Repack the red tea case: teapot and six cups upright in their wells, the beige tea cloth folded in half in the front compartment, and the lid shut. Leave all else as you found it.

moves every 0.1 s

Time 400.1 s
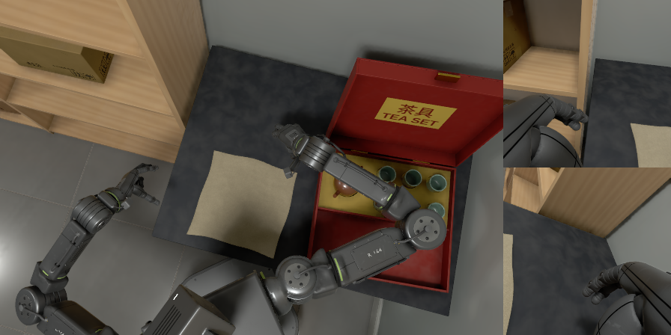C577 R528790333500600500446500584066t513500604i520578605m505579605r492534555l482533550e602747268 L439783303567574499515485402081t513511603i520411604m505410605r491467556l482467550e371782226

L550502505496507520500e505433551
L536508503496504523500e508430544
L521511503497501524500e509427535
Re500504502 L507513503498498525500e512428527
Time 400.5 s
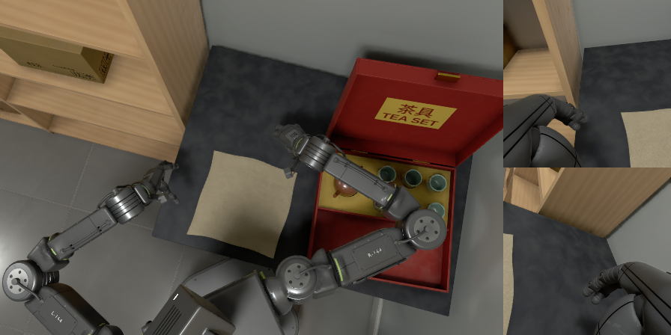C577 R528790332500600500446500584066t513500604i520578605m505579605r492534555l482533550e602747268 L453785304546588492513484402081t513511603i520411604m505410605r491467556l482467550e373761241

L495512504499496525500e512430519
L485510505500494524500e514434513
L477508506501493523500e516440509
L472505507502492522500e515444504
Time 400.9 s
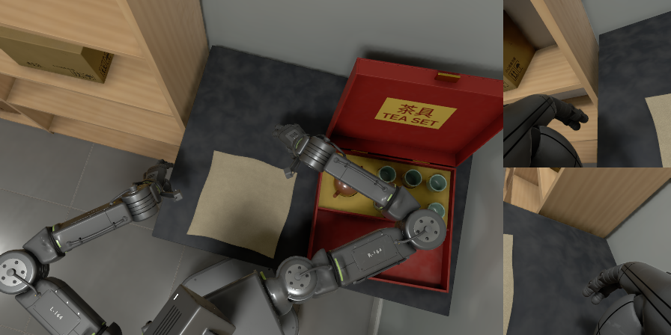C577 R528790332500600500446500584066t513500604i520578605m505579605r492534555l482533550e602748268 L449789306526596493521488403081t513511603i520411604m505410605r491467556l482467550e377741246

L469502507503491520500e515451501
L469499506503491517500e514458499
L472497505503492514500e512466498
L476496504502494511500e510473498
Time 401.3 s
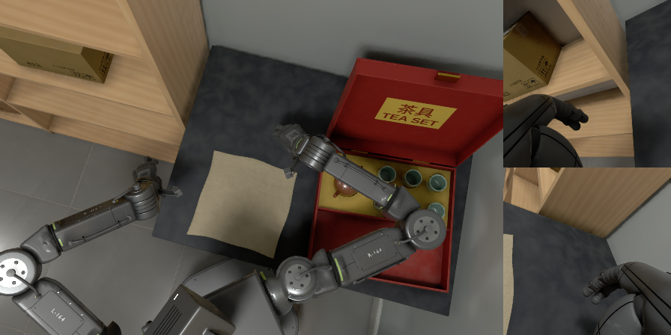C577 R528790332500600500445500584066t513500604i520578605m505579605r492534555l482533550e602748268 L439790309508600498532495405081t513511603i520411604m505410605r491467556l482467550e381727246

L481496502502495509500e508480498
L487497501e506487499
hold
hold
